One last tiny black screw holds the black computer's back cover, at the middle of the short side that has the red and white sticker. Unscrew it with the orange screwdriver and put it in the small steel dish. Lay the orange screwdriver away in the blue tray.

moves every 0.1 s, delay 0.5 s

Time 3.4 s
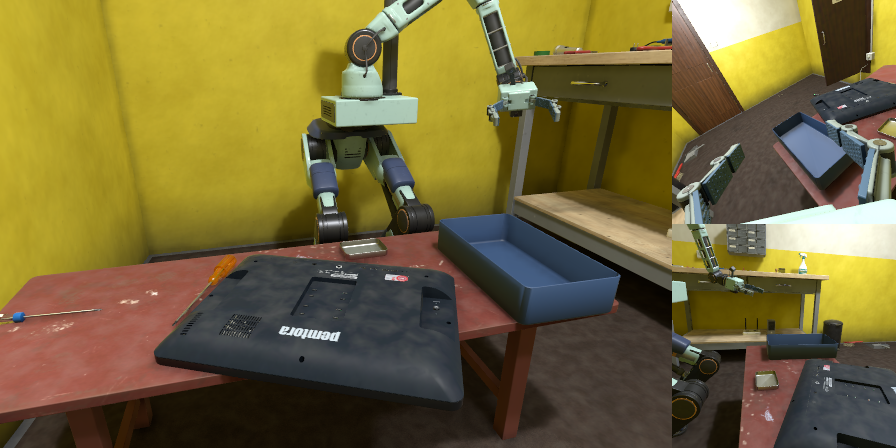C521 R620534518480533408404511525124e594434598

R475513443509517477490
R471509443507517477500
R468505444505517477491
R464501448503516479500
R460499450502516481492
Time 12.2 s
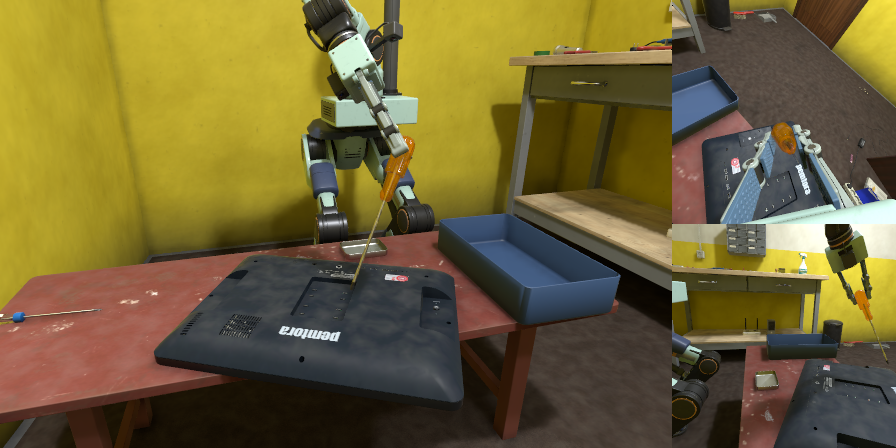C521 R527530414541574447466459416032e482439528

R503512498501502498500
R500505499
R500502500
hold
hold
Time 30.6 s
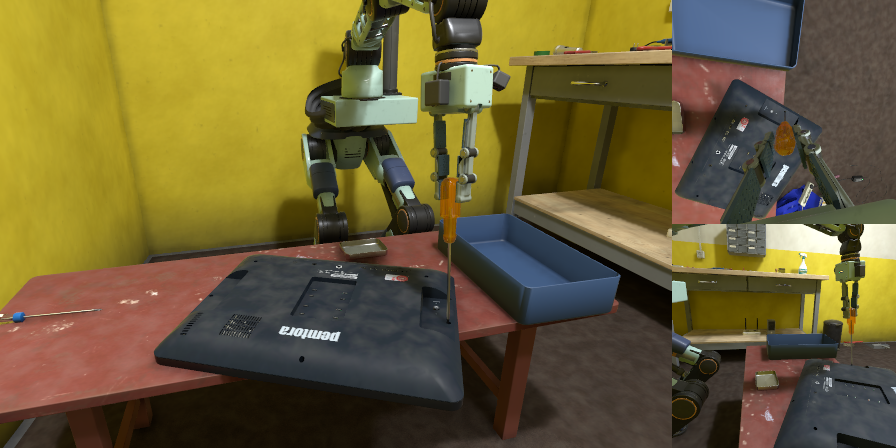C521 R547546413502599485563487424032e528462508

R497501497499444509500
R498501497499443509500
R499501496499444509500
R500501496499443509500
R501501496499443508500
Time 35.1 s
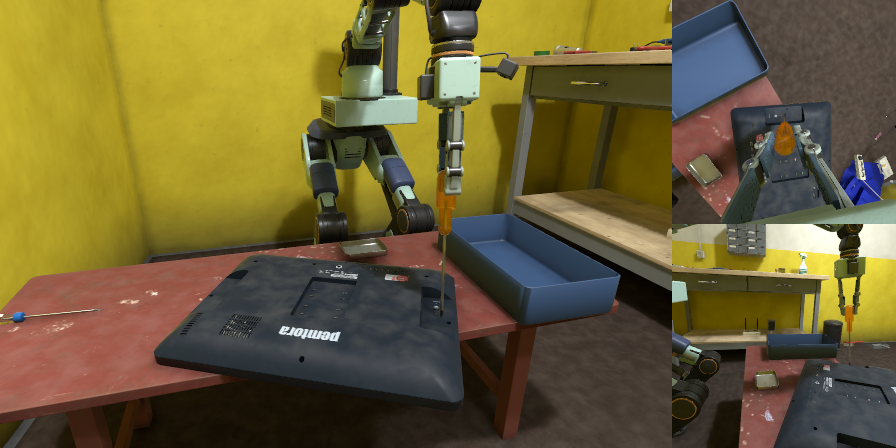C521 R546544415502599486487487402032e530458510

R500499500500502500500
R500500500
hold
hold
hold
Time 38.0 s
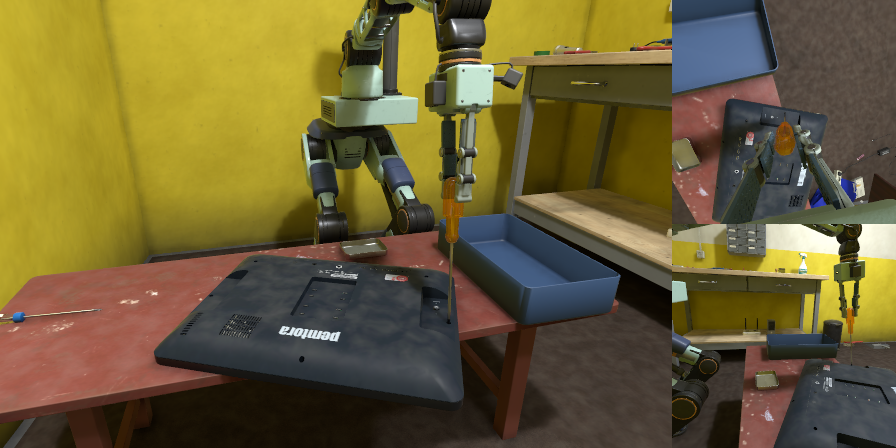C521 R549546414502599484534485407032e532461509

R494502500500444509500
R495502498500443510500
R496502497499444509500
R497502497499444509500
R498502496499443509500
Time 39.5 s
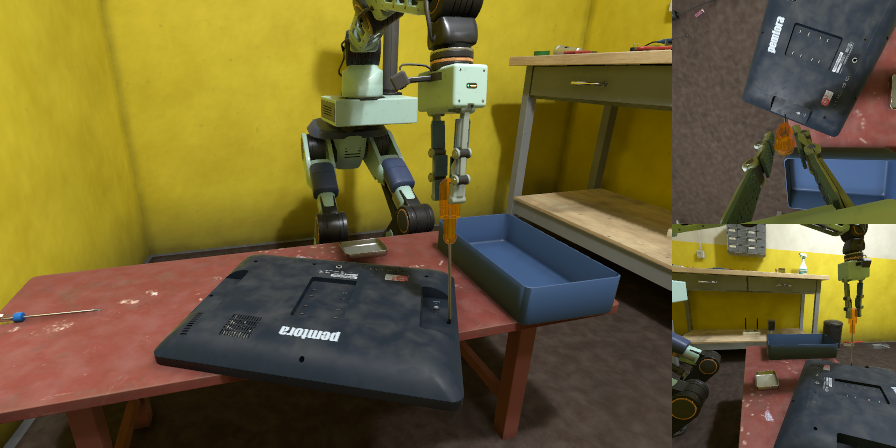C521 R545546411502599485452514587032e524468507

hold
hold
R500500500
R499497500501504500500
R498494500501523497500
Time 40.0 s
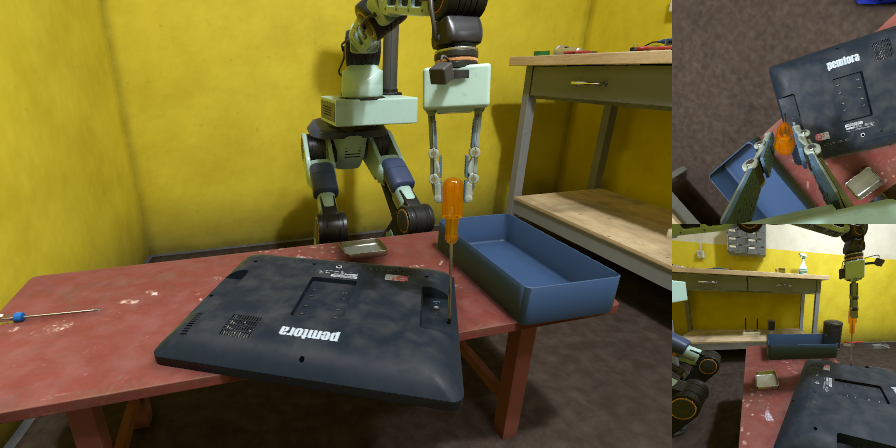C521 R547546410503599485403506522032e526471506

R496492501501543494500
R496495502501552492500e490489502
R495499504501553492500e486487502
R495500505501553492500
R496500505501554492500
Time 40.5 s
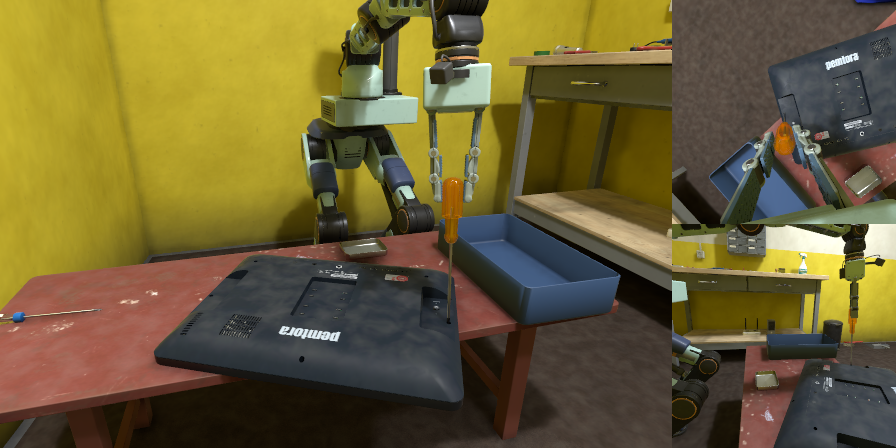C521 R546545410502599486404506529032e527473506

R497500505501553492500
R498500506502553492500
R499499507502554492500
R500500506501554492500
R500500506501554492500
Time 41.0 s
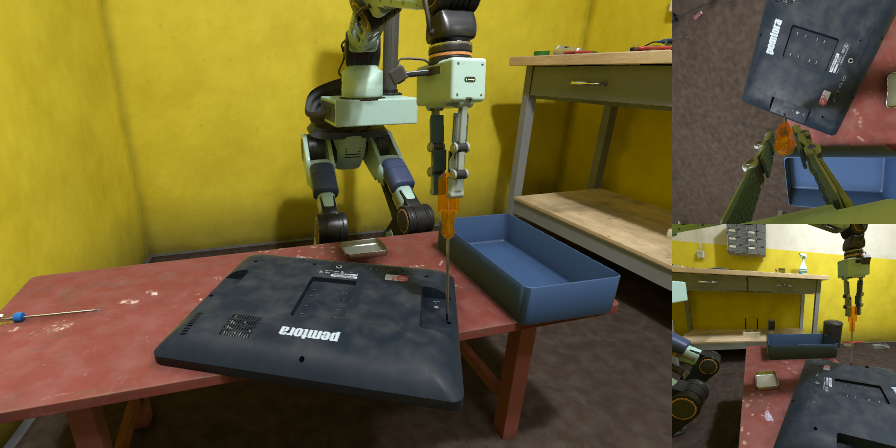C521 R544544412502599485473515595032e523467507

R501500505501553492500
R502500505501553492500
R503499504501554492500
R503500503501554492500
R504500501501553492500
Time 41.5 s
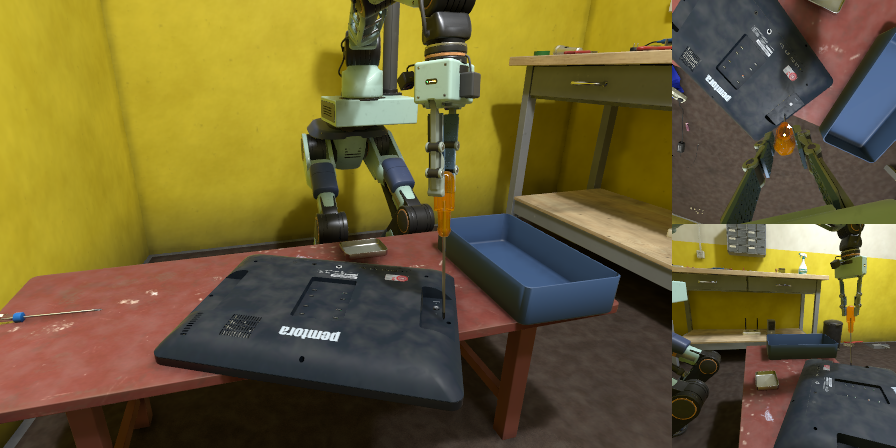C521 R543544415502599486569509572032e521460509

R504499500501554492500e506500500
R505499499501554492500
R504500498501553492500
R503499497501554492500
R502499496501555492500
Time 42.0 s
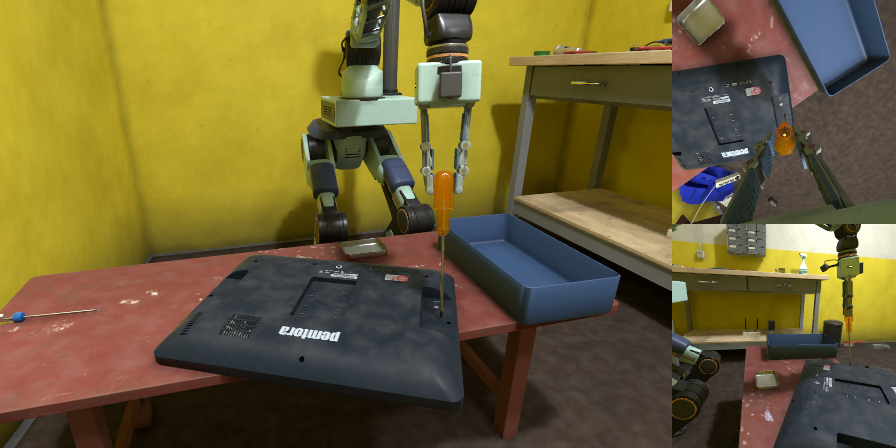C521 R545544417502599486598495479032e525455511

R502499496500553492500
R501499496500554492500
R500499496501553492500
R500500496501553492500
R499500496501551493500
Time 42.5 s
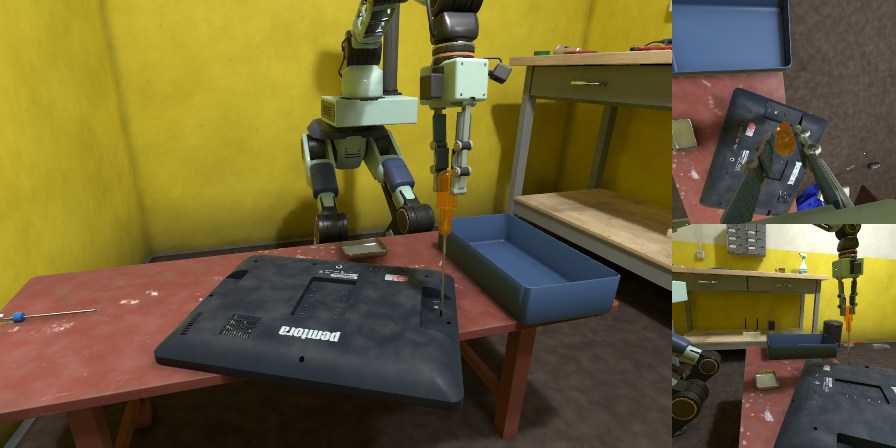C521 R547544416502599486530486406032e529456510

R499499498500530496500
hold
R500499500500501500500
hold
hold
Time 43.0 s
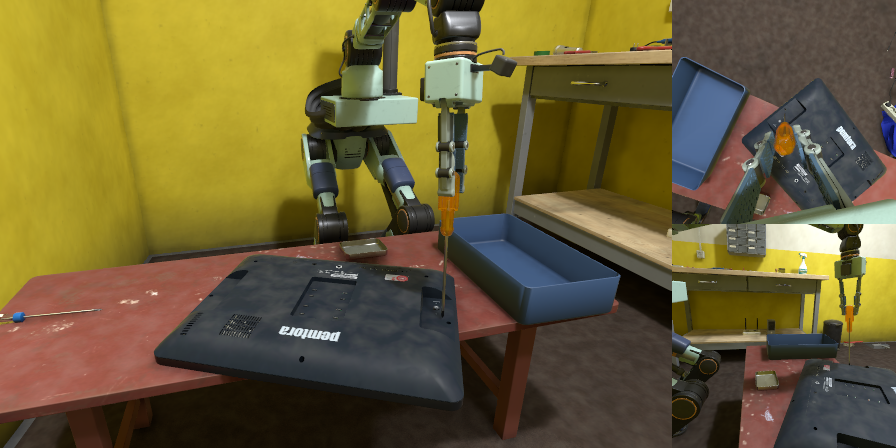C521 R547544414502599485433491426032e533459510

hold
hold
hold
R500499500
hold
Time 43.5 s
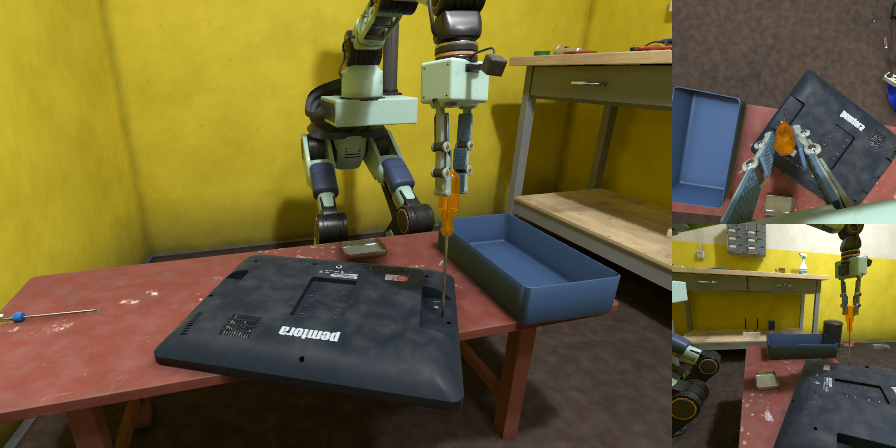C521 R547544413502599486421492439032e534461510

hold
R503500495500499500500
R507501490500497500500
R506504492500495500500
R502505497500494501500
R500503499499496501500
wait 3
R500500501500497500500
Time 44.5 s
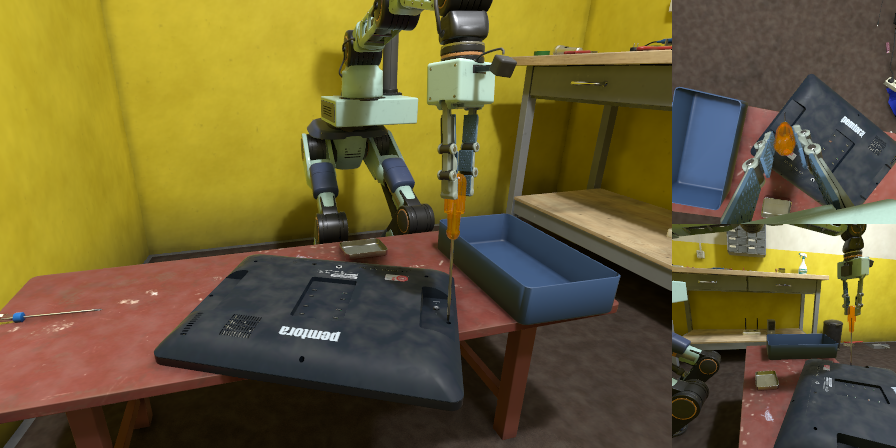C521 R549545411502599486424492435032e535469507

R501501501500491501500
R501502502500476503500
R502503504500462506500
R501502505499456507500
R501502505499457506500
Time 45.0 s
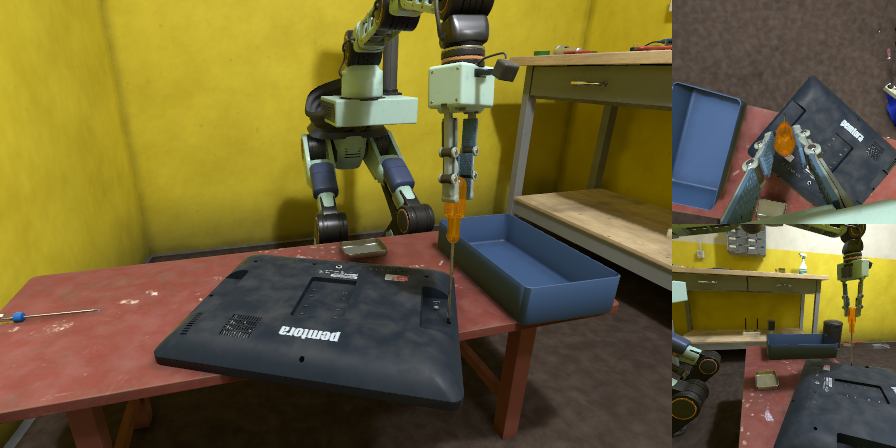C521 R549546410502599485427491433032e535469508

R500502504500469504500
R500502502501484502500
R500504502501492501500
R500505503501496501500
R500505503501491501500
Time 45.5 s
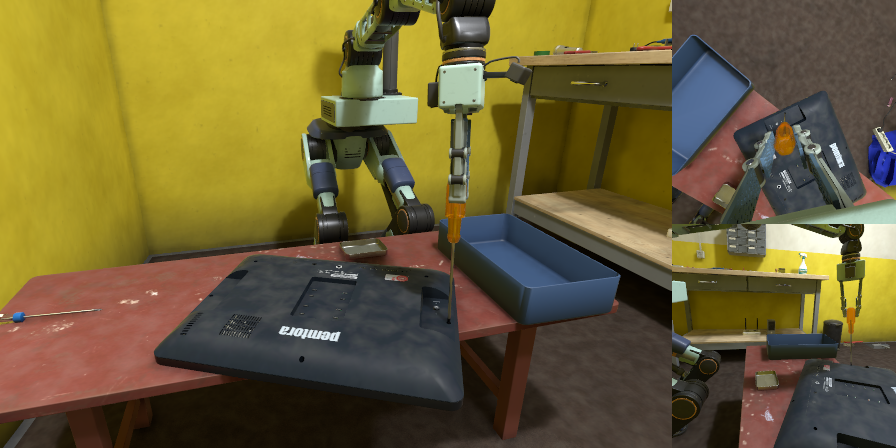C521 R549546412502599485470486406032e535465508

R500506503501484502500
R499506503501478503500
R499505503501476504500
R498504502501477504500
R498502502501477504500
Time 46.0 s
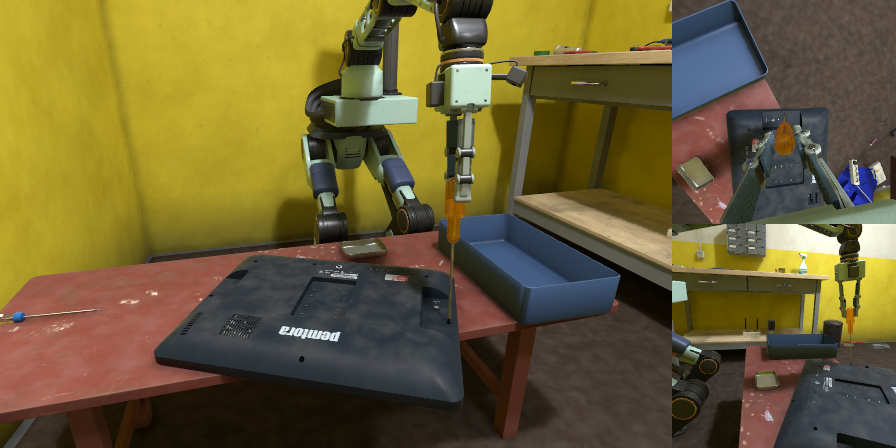C521 R549546413502599485503484401032e534462509

R497502503500465505500e491499498
R496502503500451508500
R495502503500446508500
R495502502500444509500
R494502501499443509500
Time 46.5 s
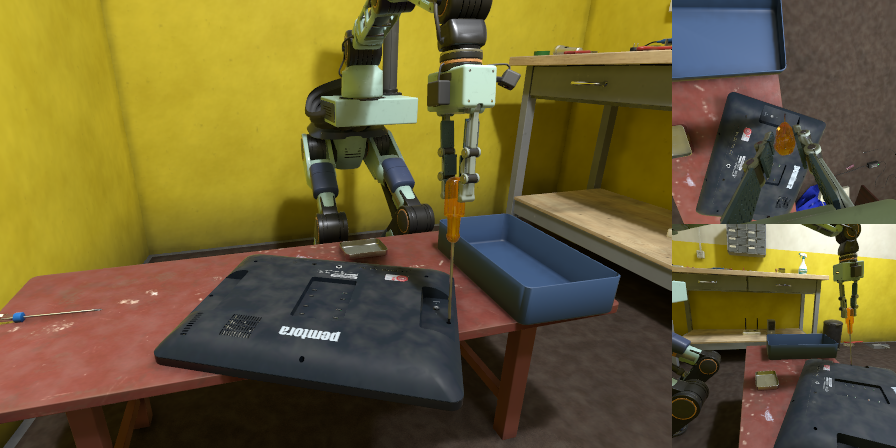C521 R549546414502599485541485410032e533460509

R494502500499444509500
R494501498499443509500
R495501497500443509500
R497501496499444509500
R497501496499443508500
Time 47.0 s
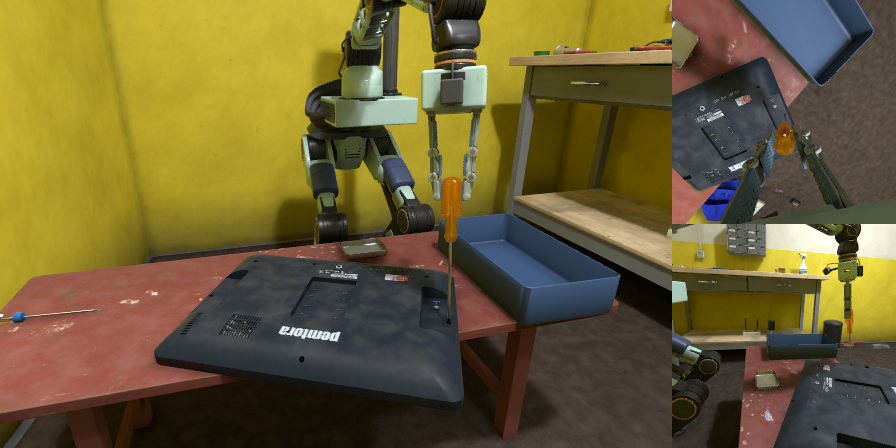C521 R547547415502599485597494476032e528459509

R498501495499443508500
R500501495499444508500
R502501495499443509500
R502501495499444508500
R503501496499444508500
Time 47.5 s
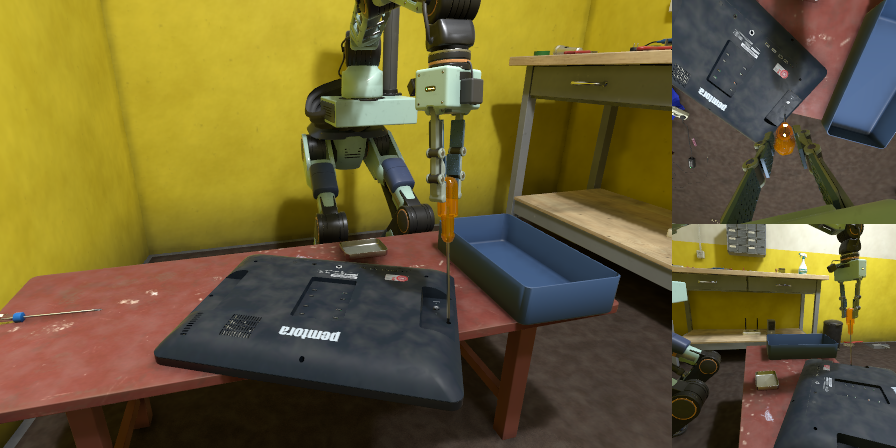C521 R545546414502599485567510574032e524461509

R504501496499443508500
R505501497499444508500
R505502498499448508500
R503502499499468505500
R501502499500489501500
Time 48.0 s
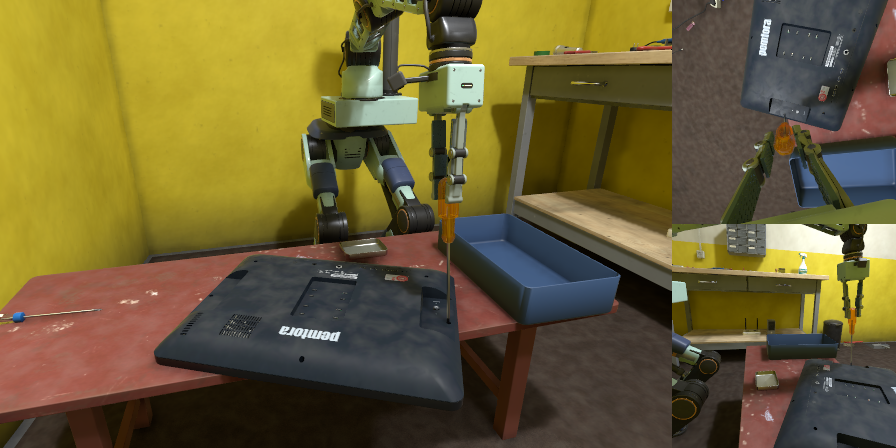C521 R545546411502599485464514592032e524468507

R500502499
R501502500500500500500
hold
hold
R500499499
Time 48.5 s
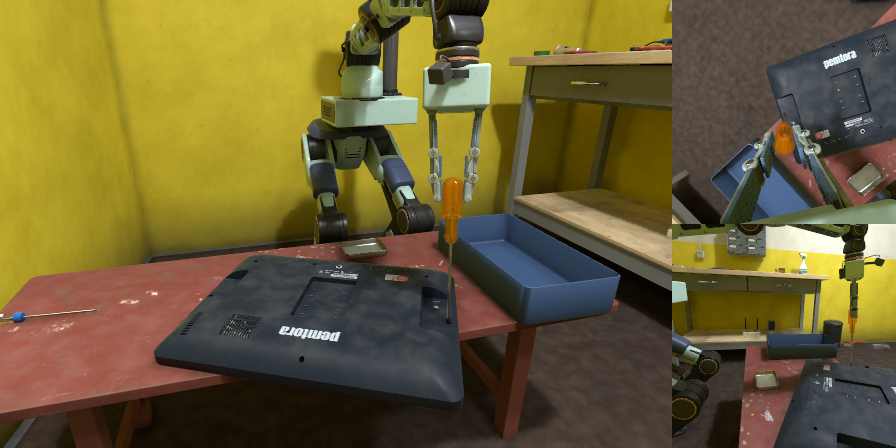C521 R547546410502599486403505525032e527473506

R499496499500505499500
R497493500500524497500
R495492501501543494500
R495496503501552492500
R495499504501553492500e487483503
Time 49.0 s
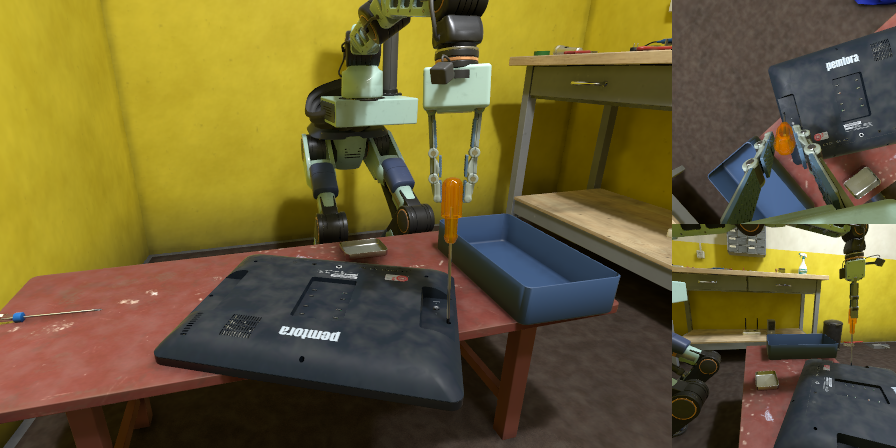C521 R546546410502599486403505523032e527473506

R496499506501554492500e486484503
R497500507501554492500e490484503
R497500507502555492500
R498500507501554491500
R500501507501553492500
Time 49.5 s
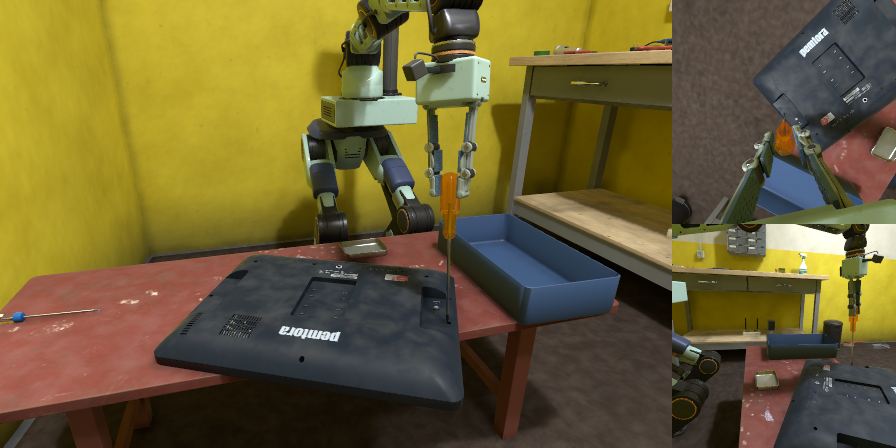C521 R545544410502599486430511570032e526470506

R501499507501554492500
R503500506502554492500
R502500506502554492500
R503500505501553492500
R503500504501554492500
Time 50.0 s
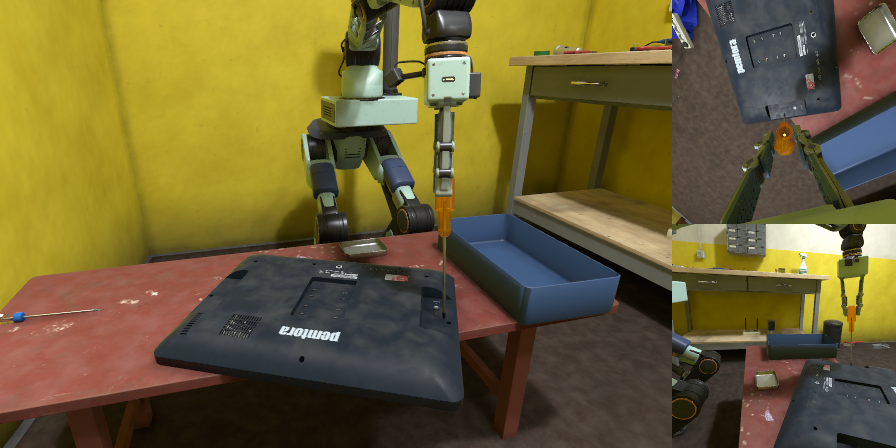C521 R543544414502599486525513596032e521461508

R505499502501554492500
R504500500501554492500
R505499499501553492500
R504499497501554492500
R504499496501554492500
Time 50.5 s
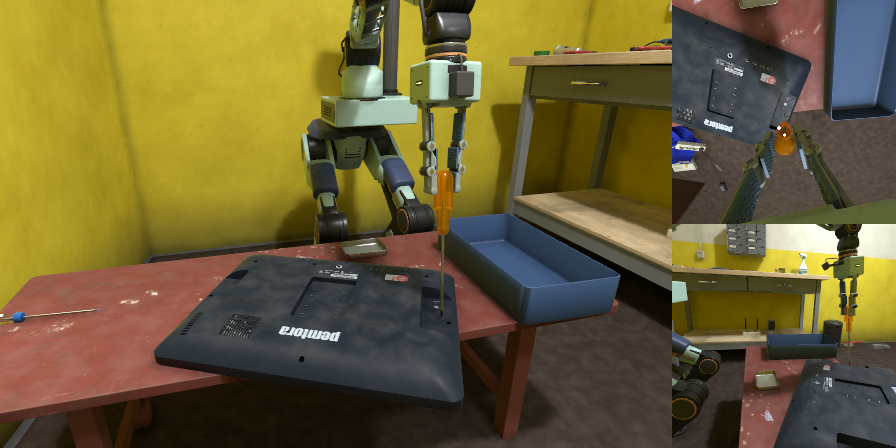C521 R544544417502599486596502527031e524455510

R503500496501553492500
R503499496500554492500
R502499495501554492500
R500498495501554492500
R499500495501554492500
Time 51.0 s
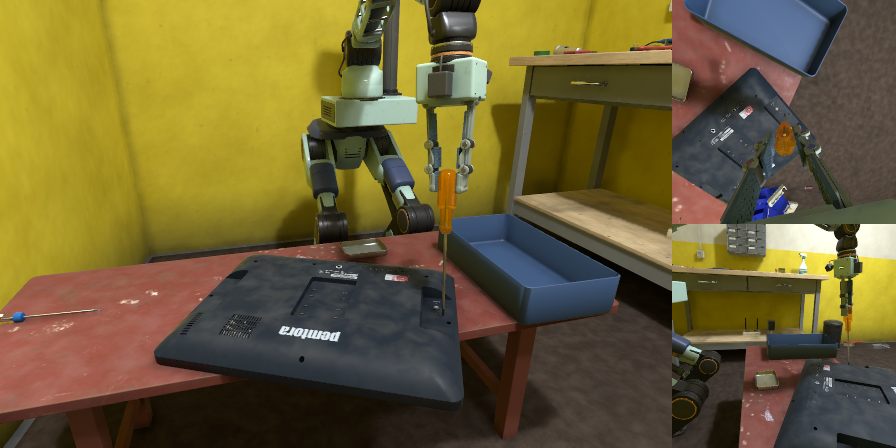C521 R546544417502599486572489431031e529455511

R499499495500554492500
R497499496501551493500
R498499498501532495500
hold
hold
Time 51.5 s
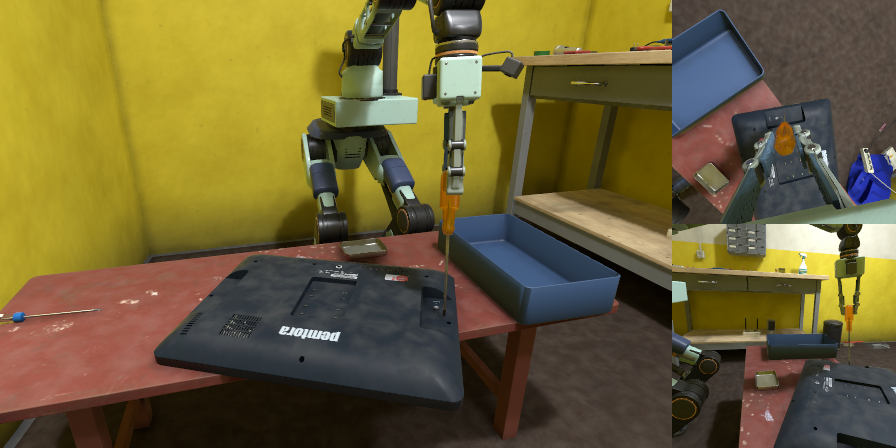C521 R547544414502599486477487404032e534459510

hold
hold
hold
hold
R500500500500501500500
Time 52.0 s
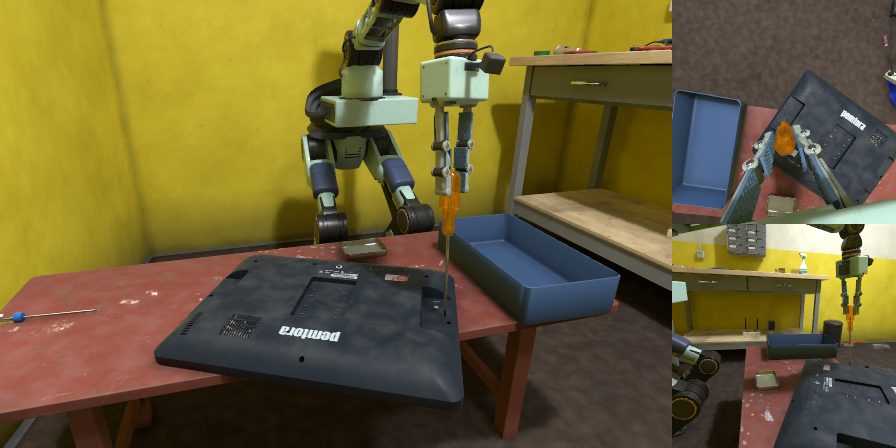C521 R547543413502599486420493441032e535461509

hold
R502500498500499500500
R505501493500497501500
R505504493500496501500
R503506497500494501500
R501503499500495500500
R501501500500497500500
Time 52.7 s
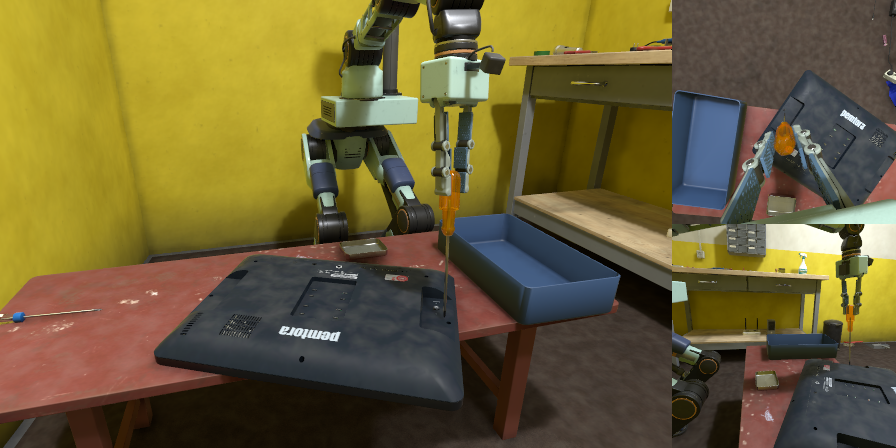C521 R547543413502599486420493441032e536461509

R500500500
hold
hold
R499501500
R498502499
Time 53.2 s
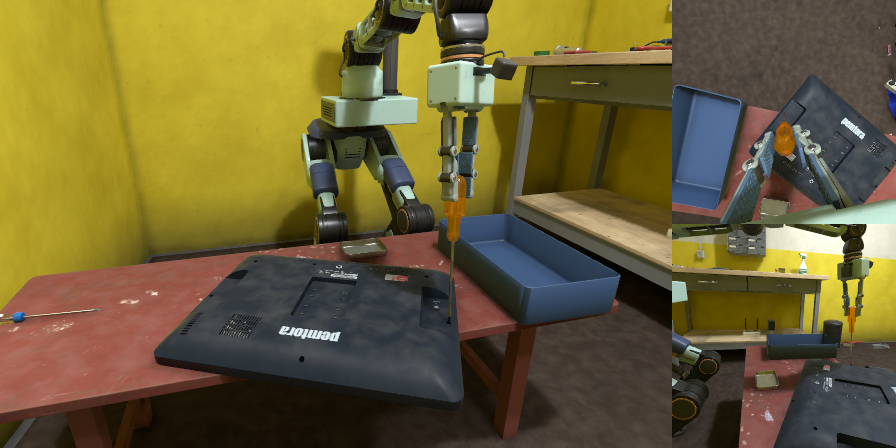C521 R548545411502599486425492434032e536470507

R499503499
R500503499
hold
hold
hold
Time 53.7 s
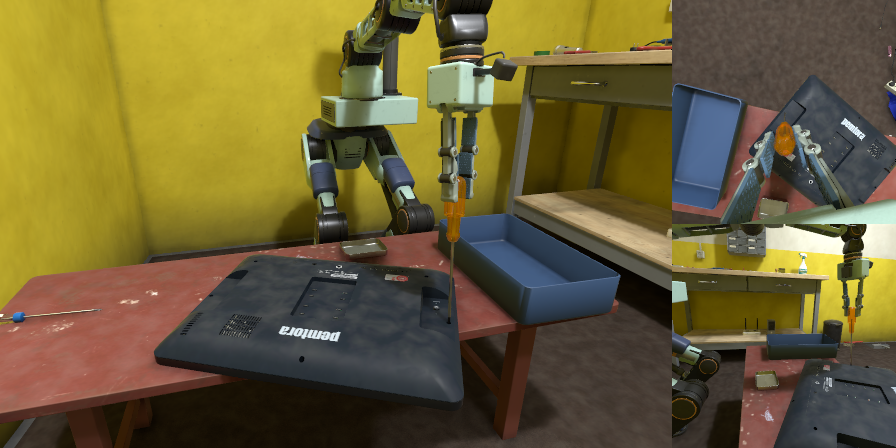C521 R548545411502599486425492434032e535470507

R500501500
R500499500
hold
R500500500
R500501500
R500502500
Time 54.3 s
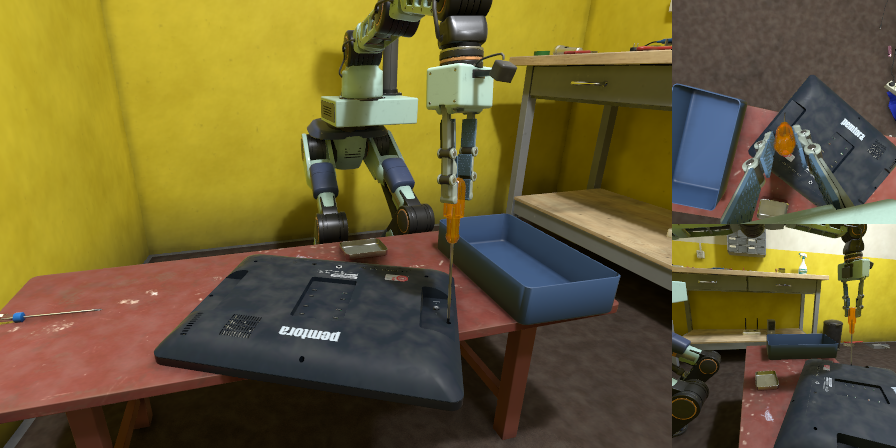C521 R548546410502599486425492434032e535472507

hold
hold
hold
hold
hold
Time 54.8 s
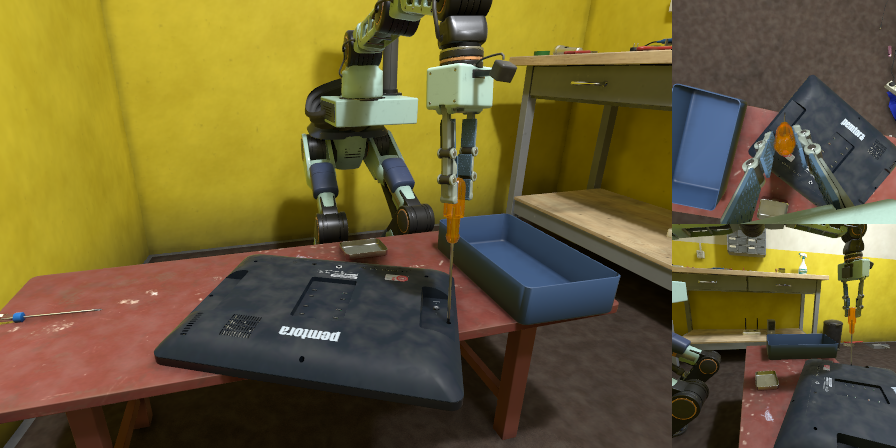C521 R548546410502599486425492434032e535471507

hold
hold
R501500499
R501499499
hold
R500500500
R500501500
R500502500
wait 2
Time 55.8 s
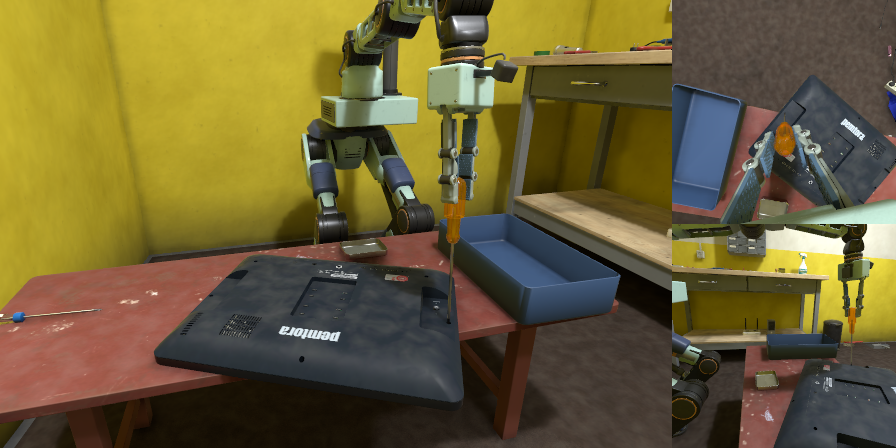C521 R548546410502599486425492434032e535473507

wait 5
R500504500
R500505500
R501507500500496501500
R501508500500492501500
R501508500500485502500
R500509501500478503500
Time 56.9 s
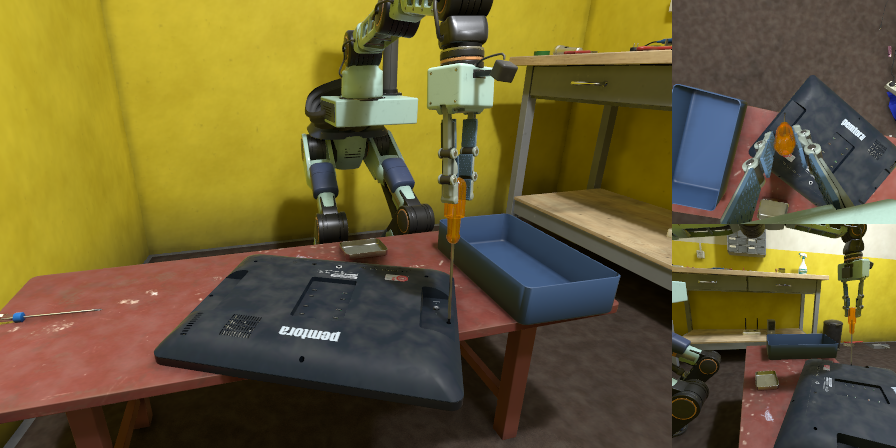C521 R548546410502599486425492434032e535472507

R501509503499464505500
R501509504499452507500
R500509505499446509500e494488500
R499509505499444509500e492489500
R498509504500445508500
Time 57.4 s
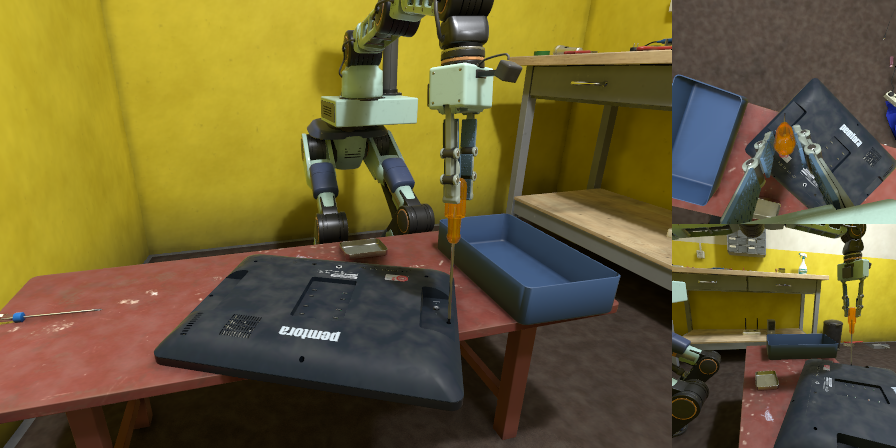C521 R549546410502599486434491425032e535472507

R497509504500445508500
R496506504500446508500
R495504504499445509500
R495504503499445509500
R495503502500446509500
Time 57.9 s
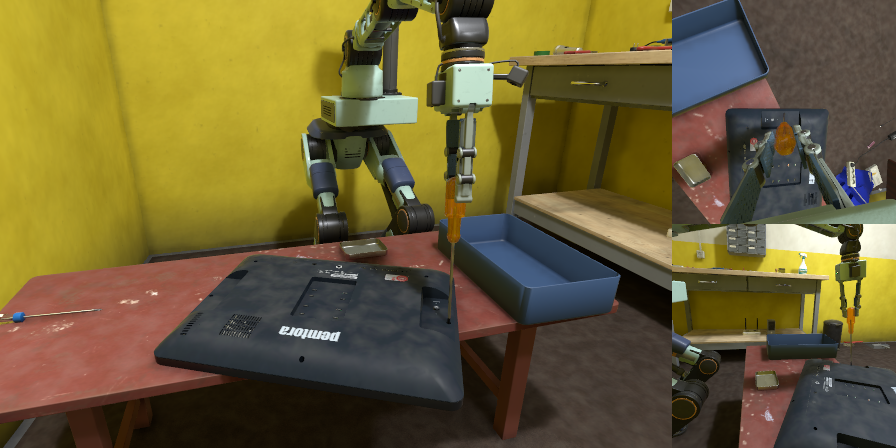C521 R549546412502599485516485403032e534464508

R495503501500445509500
R494503500499445509500
R494503499499445509500
R495503497499444510500
R496502496499445510500
